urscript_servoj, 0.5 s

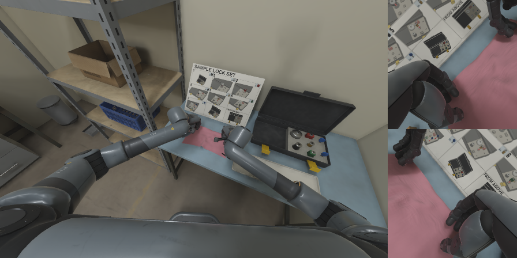R joints 12 40 -45 113 5 -69 59, 527 -153 33, 1 0 -100, 100 -3 1, 24, tips 17 26 124, 25 66 125, 6 66 124, -13 40 67. L joints 37 33 -58 94 31 -52 29, 594 21 33, 1 0 -100, -82 58 0, 20, tips 17 -29 124, 25 -65 124, 6 -65 124, -14 -65 121. Torso joints 696. Base. Camera 126 3 644, 61 3 -79, 4 -100 0
servoj([0.2119, 0.6985, -0.7771, 1.9681, 0.0838, -1.2067, 1.0348]) # right
rq_move(192) # right
set_thumb([0.017, 0.026, 0.124]) # right
set_index([0.025, 0.066, 0.125]) # right
set_middle([0.006, 0.066, 0.124]) # right
set_ring([-0.013, 0.040, 0.067]) # right
servoj([0.6462, 0.5810, -1.0055, 1.6363, 0.5480, -0.9144, 0.5051]) # left
rq_move(202) # left
set_thumb([0.017, -0.029, 0.124]) # left
set_index([0.025, -0.065, 0.124]) # left
set_middle([0.006, -0.065, 0.124]) # left
set_ring([-0.014, -0.065, 0.121]) # left
set_torso([0.696])
set_base([0.000, 0.000, 0.0000])

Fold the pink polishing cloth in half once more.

servoj([0.0865, 0.6430, -0.8427, 2.0561, -0.2279, -1.2853, 1.2185]) # right
rq_move(175) # right
set_thumb([0.017, 0.024, 0.124]) # right
set_index([0.026, 0.070, 0.125]) # right
set_middle([0.006, 0.070, 0.124]) # right
servoj([0.4487, 0.6812, -0.9643, 1.8517, 0.3417, -0.8558, 0.6117]) # left
rq_move(176) # left
set_thumb([0.017, -0.024, 0.124]) # left
set_index([0.026, -0.070, 0.125]) # left
set_middle([0.006, -0.070, 0.124]) # left
set_ring([-0.015, -0.071, 0.121]) # left
set_base([0.000, 0.000, 0.0001])
